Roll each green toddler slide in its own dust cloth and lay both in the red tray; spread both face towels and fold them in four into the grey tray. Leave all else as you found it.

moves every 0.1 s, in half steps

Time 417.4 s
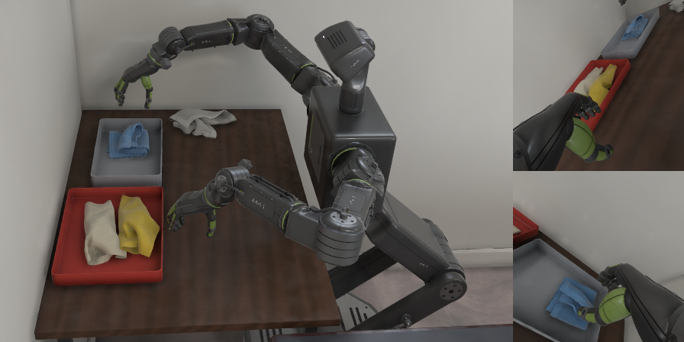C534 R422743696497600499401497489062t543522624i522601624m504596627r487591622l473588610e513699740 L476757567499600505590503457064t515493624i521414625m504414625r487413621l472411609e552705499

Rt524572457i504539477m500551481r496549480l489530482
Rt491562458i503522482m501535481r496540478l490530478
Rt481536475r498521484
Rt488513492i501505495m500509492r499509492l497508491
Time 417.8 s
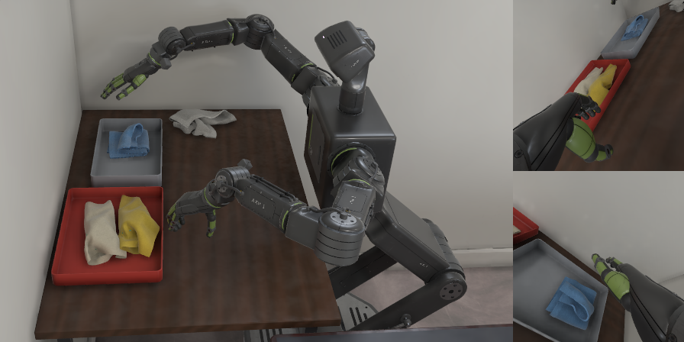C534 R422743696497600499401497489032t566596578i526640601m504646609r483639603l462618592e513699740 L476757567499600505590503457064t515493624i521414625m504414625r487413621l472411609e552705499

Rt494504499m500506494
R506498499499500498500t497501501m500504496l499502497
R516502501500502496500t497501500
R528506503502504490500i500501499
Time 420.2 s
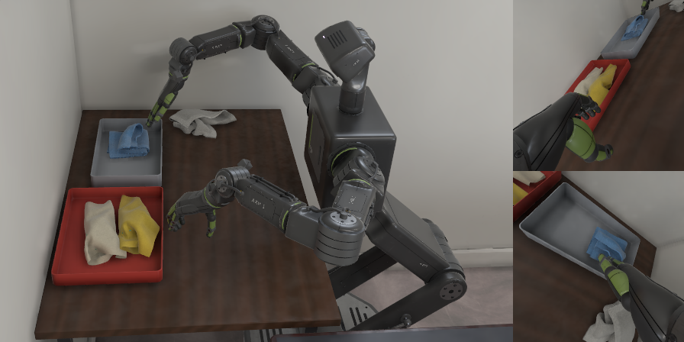C534 R455759698544590499410544502030t555604575i527644597m504653602r482645598l461620588e517701744 L476757567499600505590503457064t515493624i521414625m504414625r487413621l472411609e552705499

R501530502
R500524500
R491516500
R478512499
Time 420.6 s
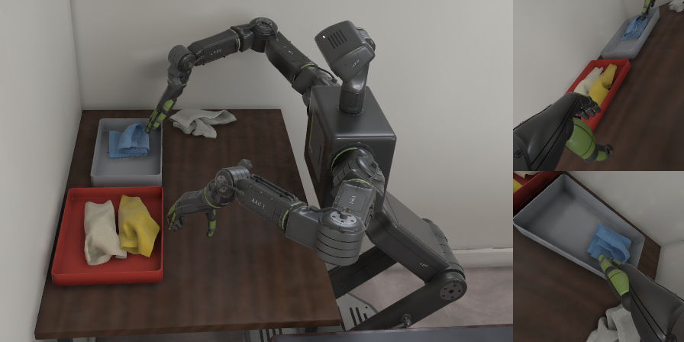C534 R454763698544590499410544502030t555604575i527644597m504653602r482645598l461620588e516703744 L476757567499600505590503457064t515493624i521414625m504414625r487413621l472411609e552705498

R469506494e477492480
R466502494
R466498494
R469498494
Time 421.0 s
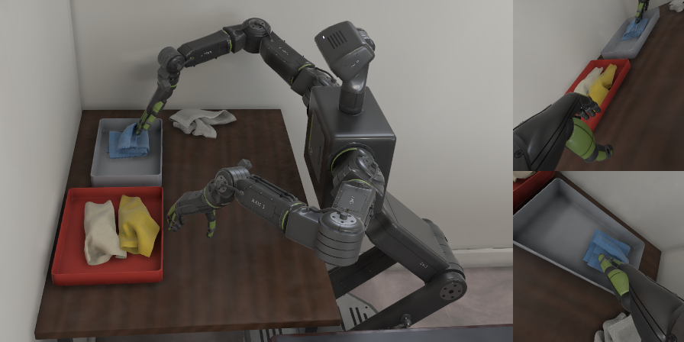C534 R447765697544590499410544502030t555604575i527644597m504653602r482645598l461620588e511702739 L476757567499600505590503457064t515493624i521414625m504414625r487413621l472411609e552705499

R469496494
R471496494
R470498492
R468498493
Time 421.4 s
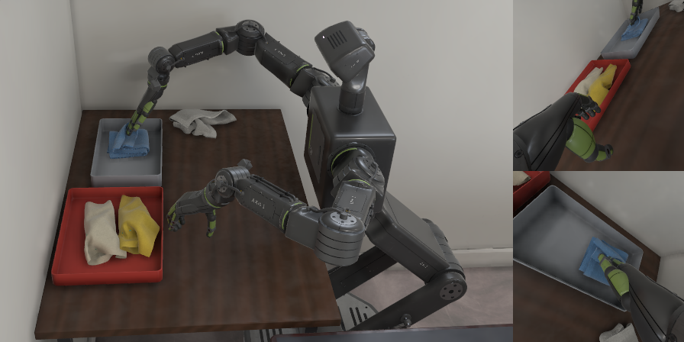C534 R439765695544590499410544502030t555604575i527644597m504653602r482645598l461620588e506702734 L476757567499600505590504457064t515493624i521414625m504414625r487413621l472411609e552705499

R466498494
R464496493
R465498492
R471496494
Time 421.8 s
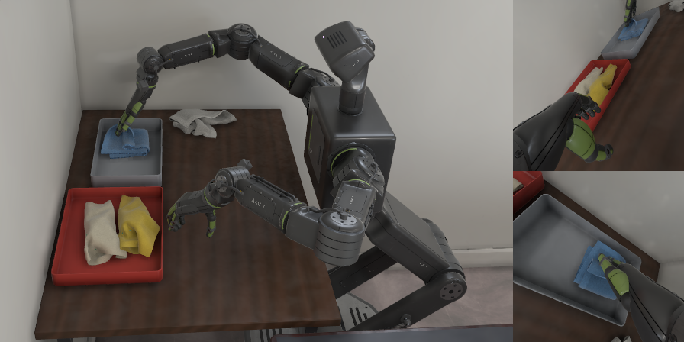C534 R431765694544590499410544502030t555604575i527644597m504653602r482645598l461620588e500703728 L476757567499600505590503457064t515493624i521414625m504414625r487413621l472411609e552705498

R480494496
R486490498
R491482500
R496472500
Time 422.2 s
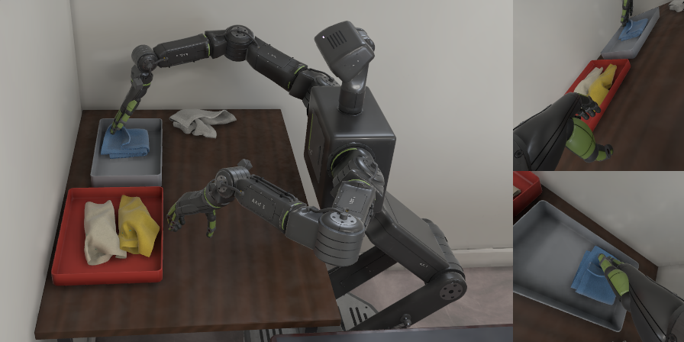C534 R428763693544590499410544502030t555604575i527644597m504653602r482645598l461620588e498703725 L476757567499600505590503457064t515493624i521414625m504414625r487413621l472411609e552705498

R496462500
R497456499
R500462500e500482491
R502472499e501484493
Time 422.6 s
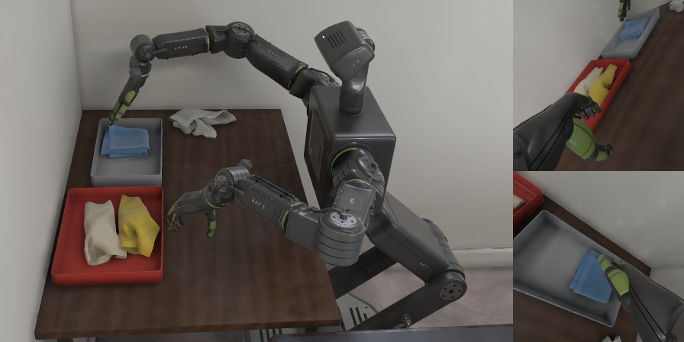C534 R427754693544590499410544502030t555604575i527644597m504653602r482645598l461620588e498699723 L476757567499600505590504457064t515493624i521414625m504414625r487413621l472411609e552705498

R503482501
hold
hold
hold
Rt503498501i499498502l500501498
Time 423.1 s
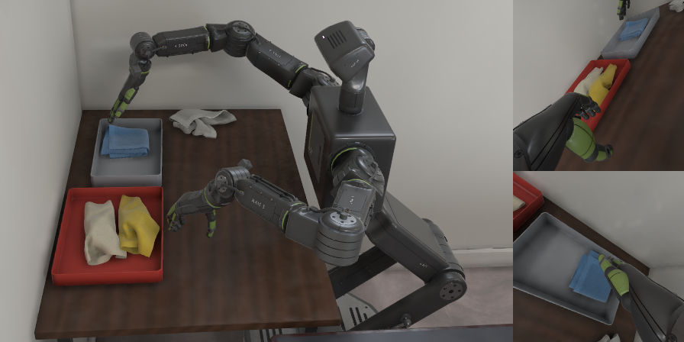C534 R427753693544590499410544502030t555604575i527644597m504653602r482645598l461620588e498698723 L476757567499600505590503457064t515493624i521414625m504414625r487413621l472411609e552705498

Rt519481511i498490510m500493506r500498502
Rt521453530i496479519m500483515r502491509l501500501
Rt500425543i495471521m500467520r504477518l505494506
Rt456411539i496473517m499466516r504475517l508489510
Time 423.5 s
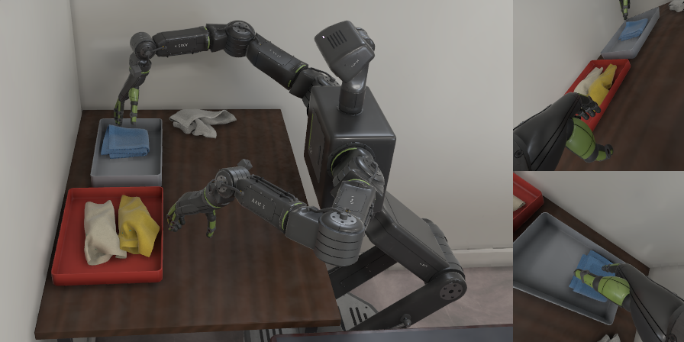C534 R427753693544590499410544502062t571545613i522617619m504627621r485629612l464616593e498698723 L476757567499600505590503457064t515493624i521414625m504414625r487413621l472411609e552705498

Rt445430520m499475508r503479512l509487511
Rt459459503m500486502r501484507
Rt483482497i500498501m500493500r501489504l503495503
Rt492493498
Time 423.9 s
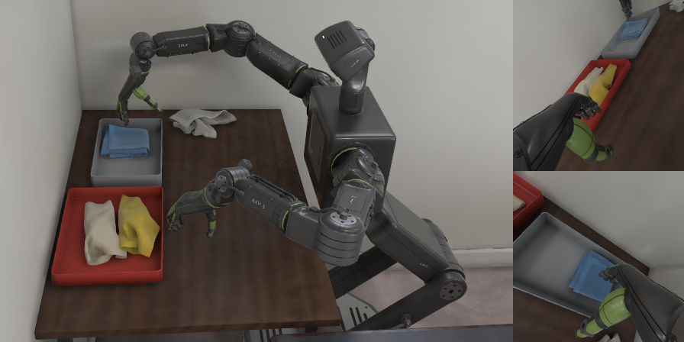C534 R427753693544590499410544502096t521489624i521607624m504607625r487608621l471604602e498698723 L476757567499600505590504457064t515493624i521414625m504414625r487413621l472411609e552705498

Rt493498499m500499500 B499500500
B492501500
B478503500
B463505500
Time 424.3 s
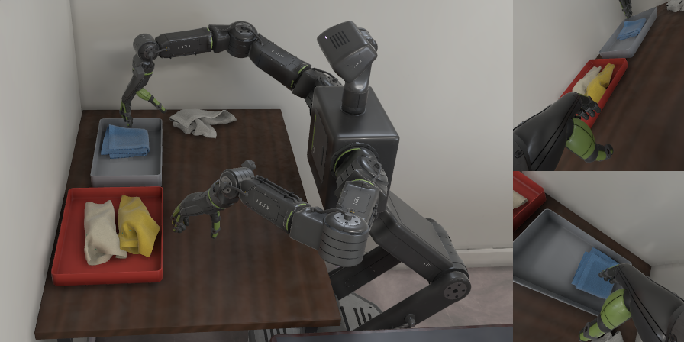C534 R431754693545590499411545502096t515488623i521606624m504607625r488607622l472604602e502698723 L481758567499600505590503457064t515493624i521414625m504414625r487413621l472411609e556705498

B451507501
B444508501
B444508501
B449507501
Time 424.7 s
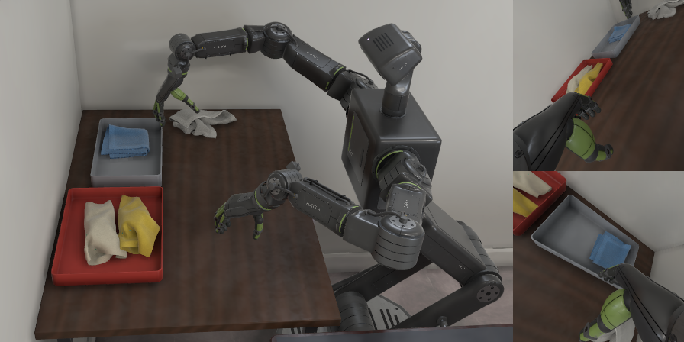C534 R458752692543590499410543502096t515488623i521606624m504607625r488607622l472604602e525698722 L507757566498600505590504457064t515493624i521414625m504414625r487413621l472411609e579705497

B458506501
B471504500
B487502500
hold
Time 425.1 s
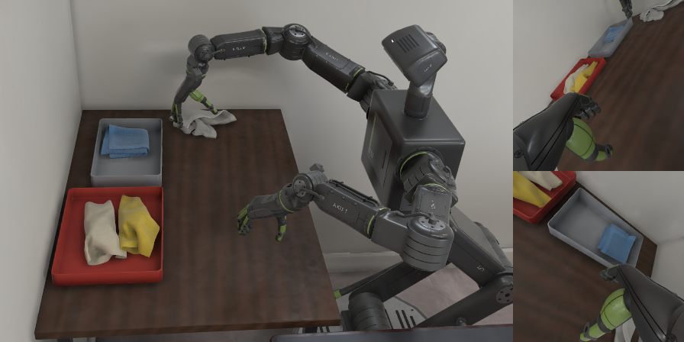C534 R469752691543590499410543502096t515488623i521606624m504607625r488607622l472604602e538698721 L518757565498600505590504457064t515493624i521414625m504414625r487413621l472411609e593705497

hold
hold
hold
hold
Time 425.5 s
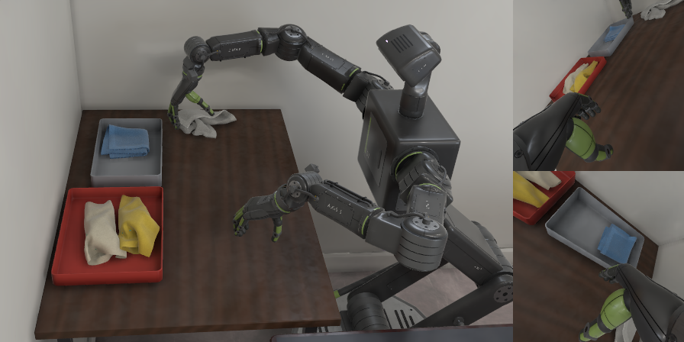C534 R466753691544590499410544502096t515488623i521606624m504607625r488607622l472604602e538698721 L516758565499600505590503457064t515493624i521414625m504414625r487413621l472411609e592705497

hold
hold
hold
hold
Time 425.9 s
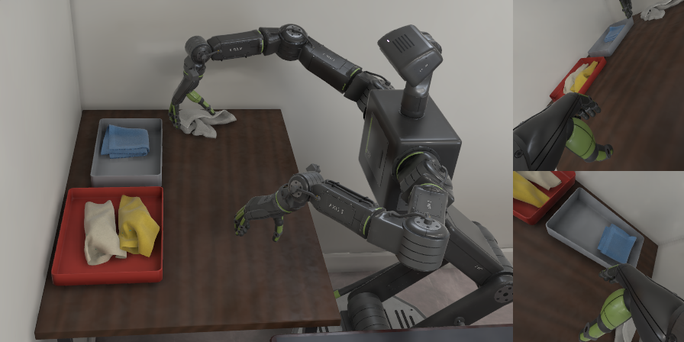C534 R467753691544590499410544502096t515488623i521606624m504607625r488607622l472604602e538698721 L516757565499600505590503457064t515493624i521414625m504414625r487413621l472411609e593705497

R506498504502506504500t500501500i500499500m500499500r500499500l500499501
R512496508501512506500t500503501i500497501m500496500r500496500l500498502
R517496514501518511500l500496502
R521496517503522512500t500505501i500496501m500495500r500495500l500497502
